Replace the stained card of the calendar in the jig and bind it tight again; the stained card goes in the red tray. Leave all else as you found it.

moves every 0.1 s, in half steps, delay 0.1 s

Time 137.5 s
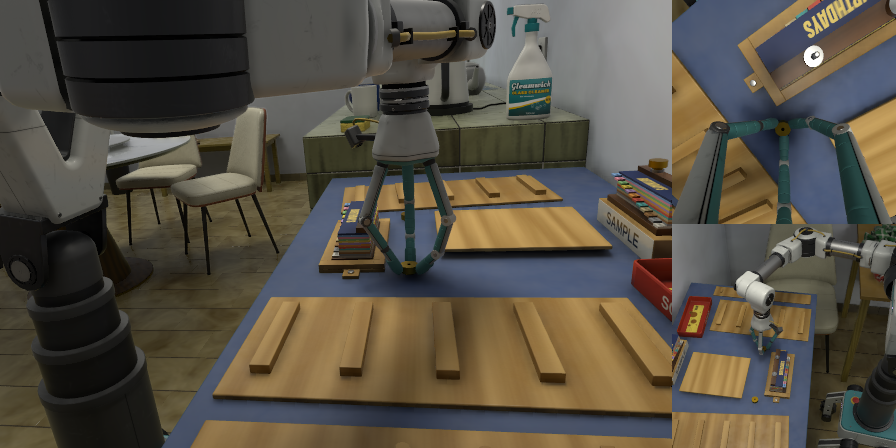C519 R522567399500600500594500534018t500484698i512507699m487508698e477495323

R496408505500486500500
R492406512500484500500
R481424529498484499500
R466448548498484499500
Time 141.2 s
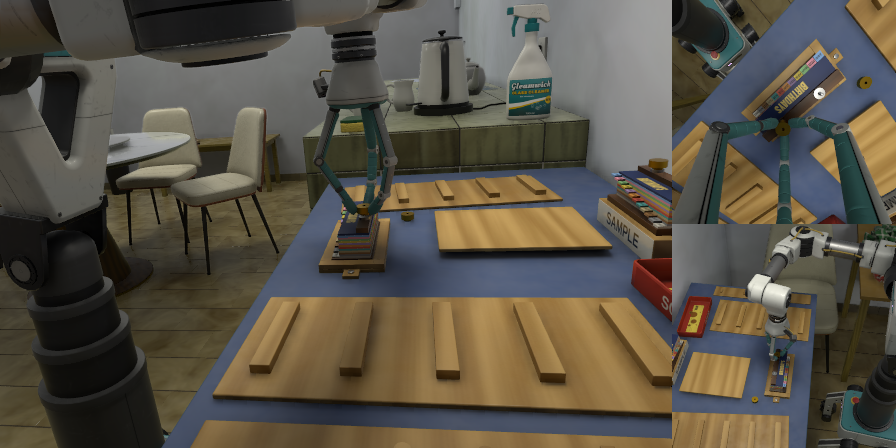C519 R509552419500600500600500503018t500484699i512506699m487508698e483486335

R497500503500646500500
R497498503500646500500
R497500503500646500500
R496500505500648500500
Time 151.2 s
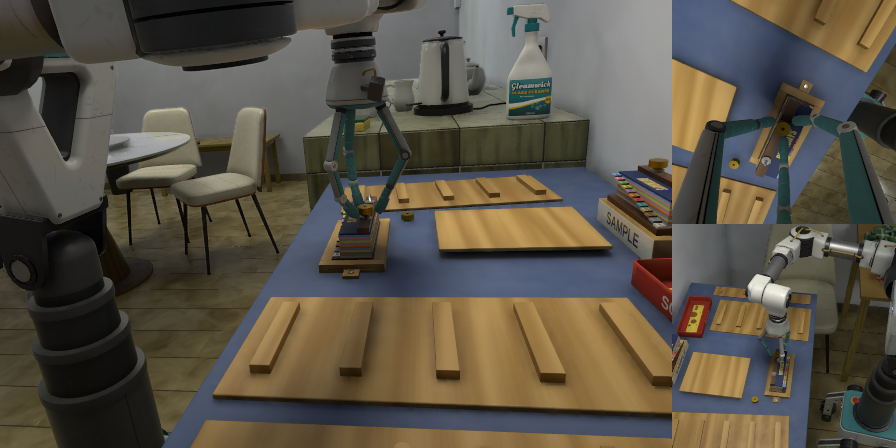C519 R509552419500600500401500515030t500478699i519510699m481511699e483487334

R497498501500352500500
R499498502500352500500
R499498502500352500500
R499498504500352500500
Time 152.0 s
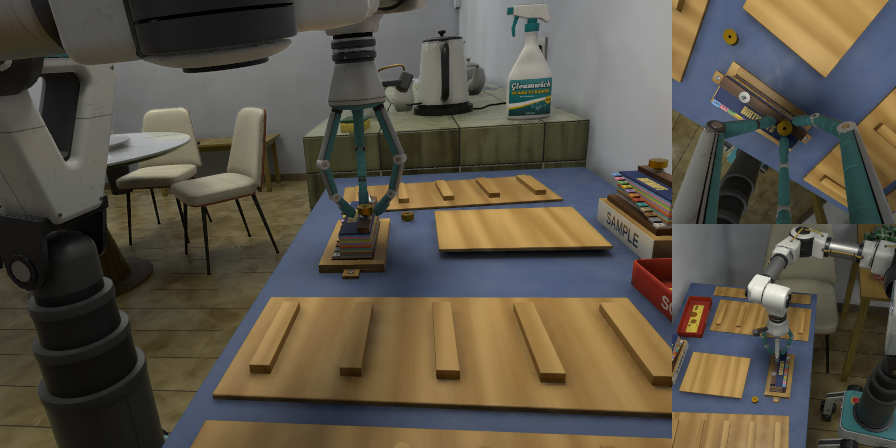C519 R509552419500600500507500400030t500478699i519510699m481511699e483487334

R499498502500352500500
R499498502500354500500
R499498502500354500500
R499498502498352499500
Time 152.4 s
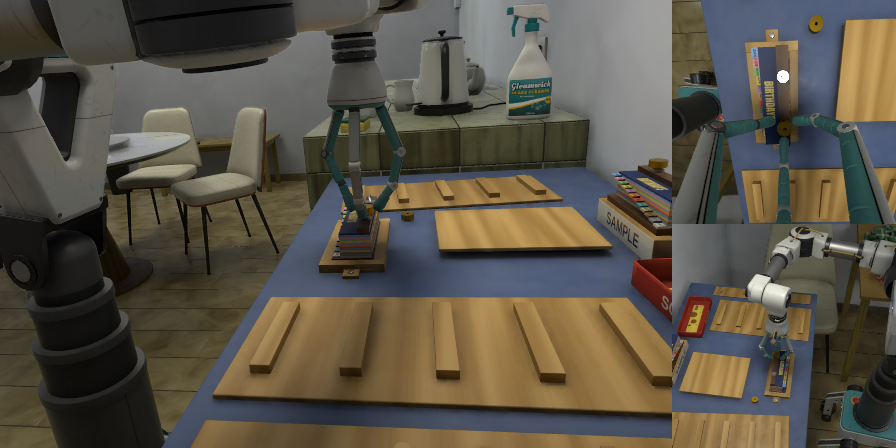C519 R509552419500600500583500444030t500478699i519510699m481511699e483487334

R499498504500352500500
R497498503500352500500t500501500i498499500m502499500
R497500501500352500500t500507500i496498500m504498500
R499500502500360500500t500508500
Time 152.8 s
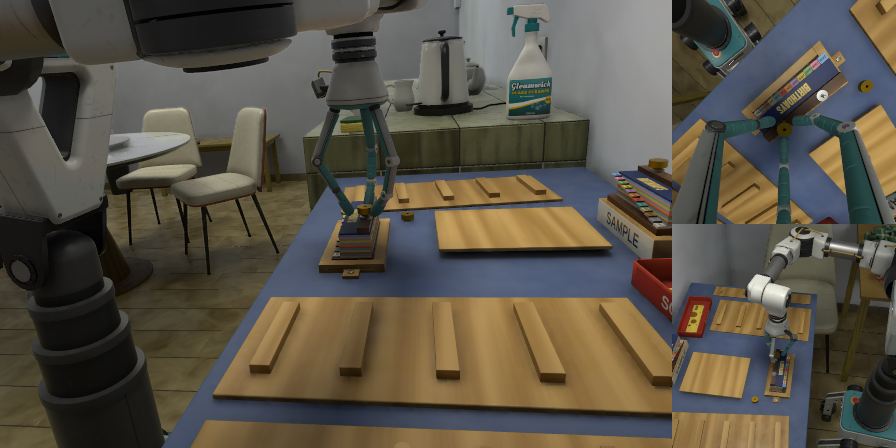C519 R509552419500600500596500529030t500478699i519510699m482511699e483487335

R499498502500402500500t500503500i496498500m504498500
Rt500498500i496498500m500501500
Rt500501500i499499499m502499499
Rt500506499i494496498m507496498
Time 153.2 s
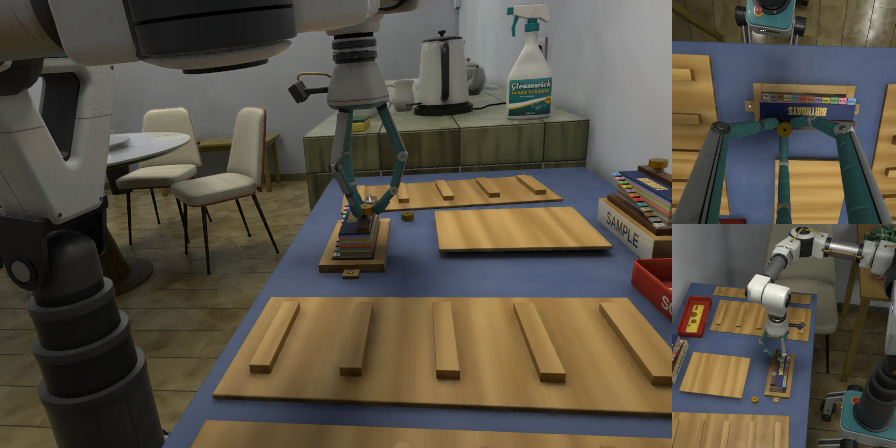C519 R509552419500600500559500581022t500483699i514509700m484509700e483487334

Rt500509498i491495497m510494497
R499498502500508500500t500507498i491495497
R499498502500550500500t500507498i491494497m509494497
R499498502500596500500
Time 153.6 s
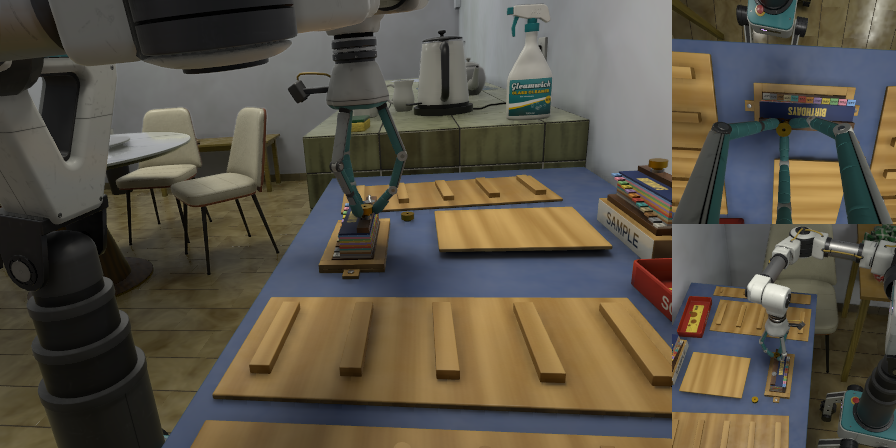C519 R509552419500600500560500580019t500485699i513508699m486509699e483487334

R497498501498630499500t500508498
R497498503498644499500i490495496m509493496
R497498503500648500500t500508497i489495496m509492496
R499498502500648500500e499496497
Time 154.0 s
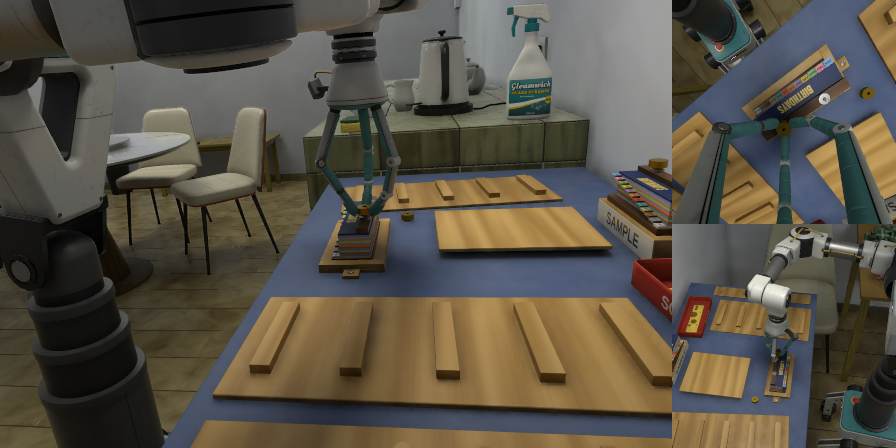C519 R509552419500600500599500516018t500485699i513508699m487509699e483487335

R499498502500648500500t500509497i488494496m510491496
R499498502500646500500t500510497i487493495m511490495
R497498503500646500500
R497498503500648500500
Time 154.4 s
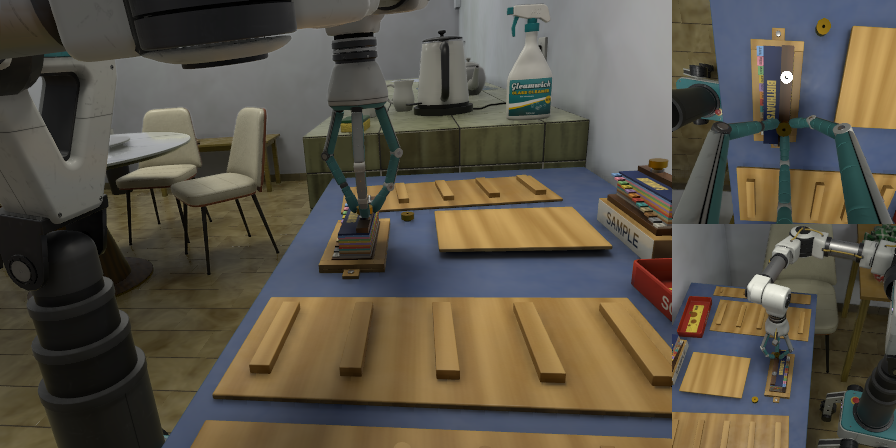C519 R509552419500600500574500433018t500485699i513508699m487509699e483486335

R497498503500648500500
R499498504500648500500
R499498502500648500500
R499498502500648500500
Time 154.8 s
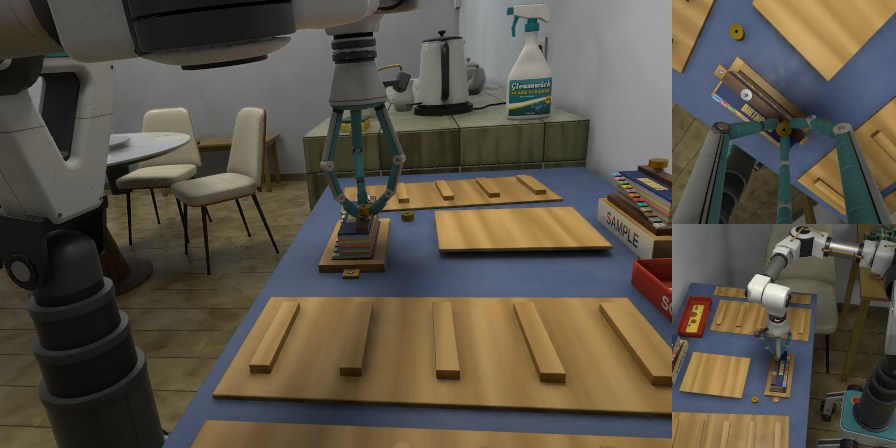C519 R509552419500600500493500400018t500485699i513508699m487509699e483486334

R499498502498648499500
R497498503498648499500
R497498503500648500500
R497498503500646500500
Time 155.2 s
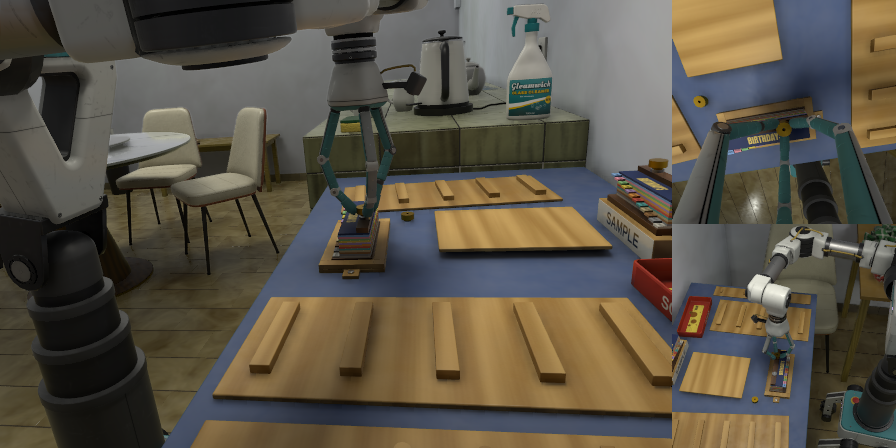C519 R509552419500600500418500443018t500485699i513508699m487509699e483486334

R499498502500646500500
R499498502500648500500
R499498502500648500500
R499498502500648500500
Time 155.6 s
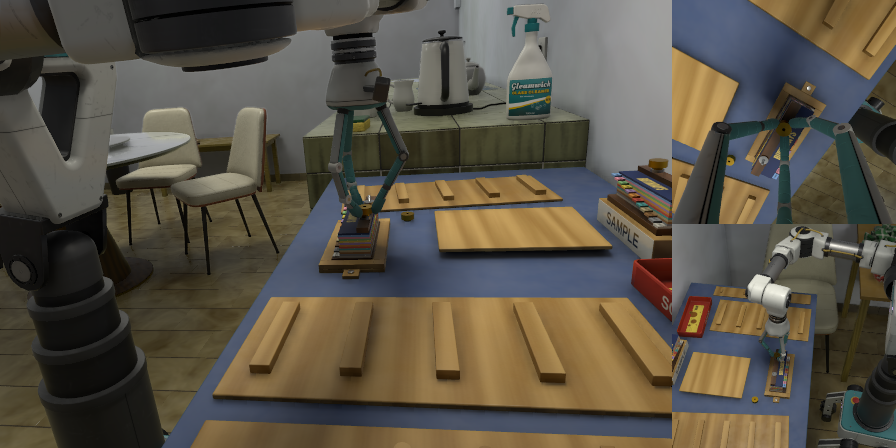C519 R509553419500600500404500528018t500485699i513508699m487509699e483487334

R499498502500648500500
R499498504500648500500t500508498i490495497m508492497
R499498504500648500500t500503499i497498499m503497499e500494500
R499498502500640500500t500499500i501500500m499500500
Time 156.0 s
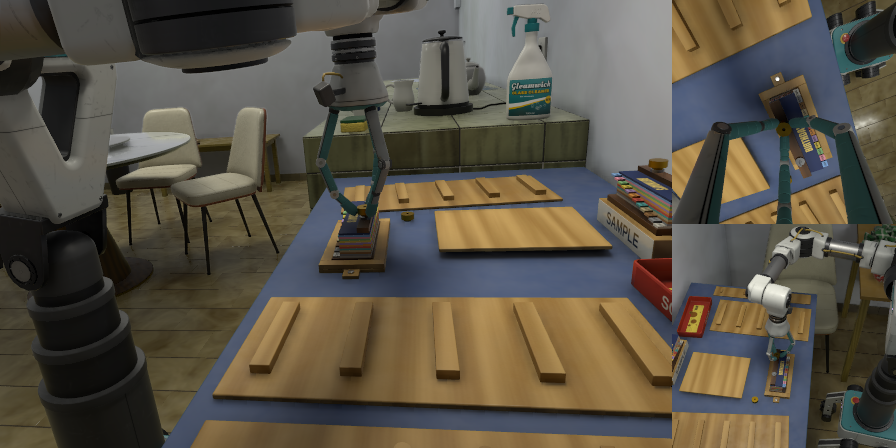C519 R509553419500600500462500593018t500485699i513508699m487509699e483487334

R499498502500598500500t500499500i501501500m499501500
R497498501500550500500t500498500i501501500m498501500
Rt500498500i501502500m498501500
Rt500497500i502502500m498501500
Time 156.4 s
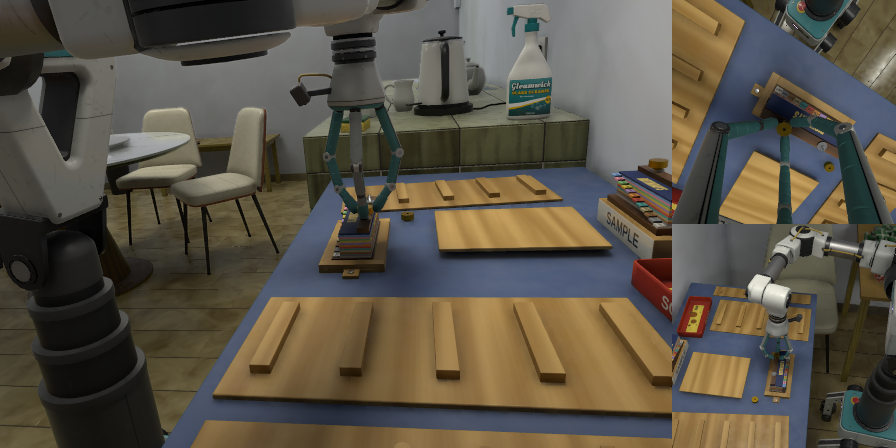C519 R509553419500600500516500599023t500483699i515509699m485511699e483486334

hold
R499498504500492500500t500498500i502501500m498500500
R499498504500450500500
R499498504500402500500t500499500i501500500
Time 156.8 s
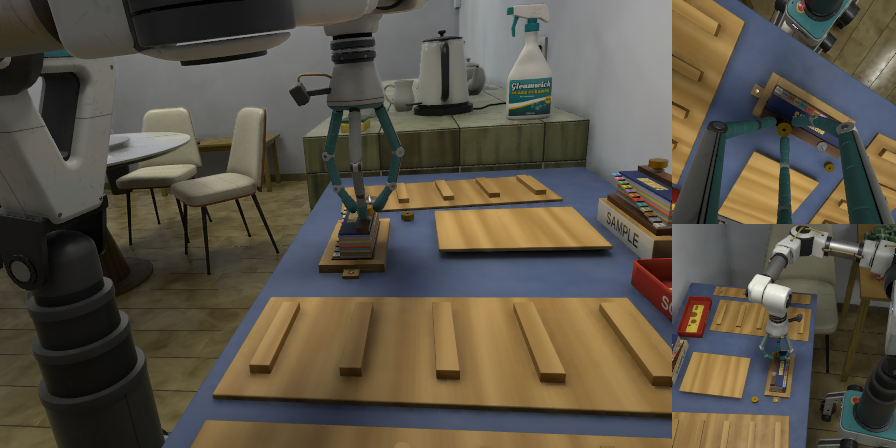C519 R509552419500600500513500599028t500480699i517510699m482511699e483486334

R499498502500368500500i501500500
R499500502500358500500
R499500502500354500500
R499498502498352499500
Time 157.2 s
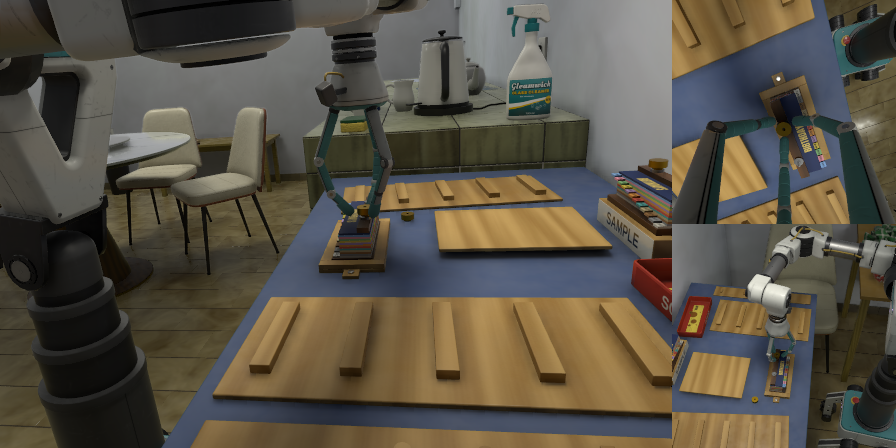C519 R509553419500600500441500580030t500479699i518511699m482511699e483486334

R497498501498352499500
R497498503498352499500
R497498503500354500500
R499498502500352500500
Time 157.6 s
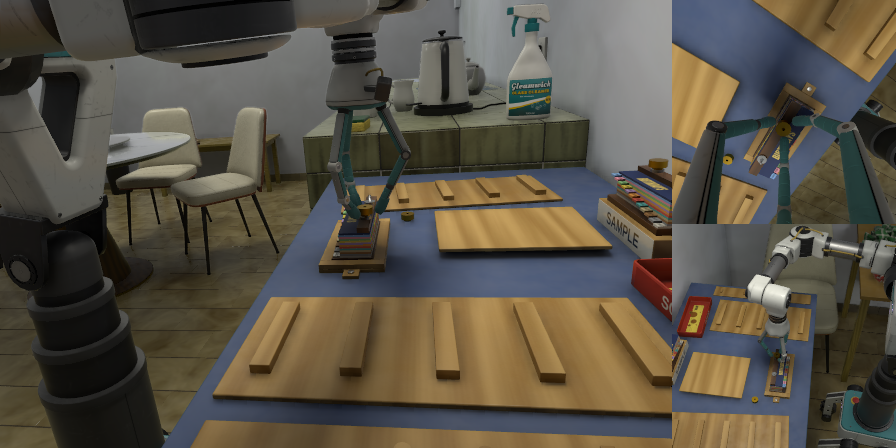C519 R509553419500600500400500503030t500479699i518511699m482511699e483486335

R499498502500352500500
R499498502500352500500
R499498502500354500500
R499498502500354500500
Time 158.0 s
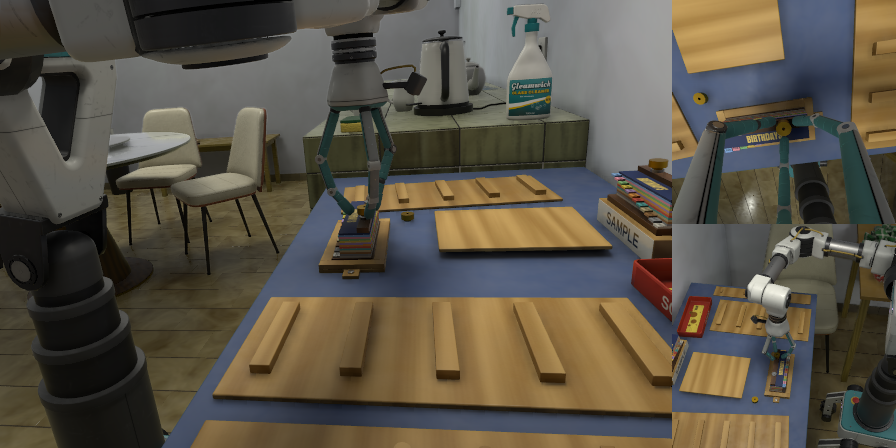C519 R509553419500600500435500424030t500479699i518511699m482511699e483486335

R497498501500352500500
R497498501500352500500
R497498503500352500500
R499498504500354500500
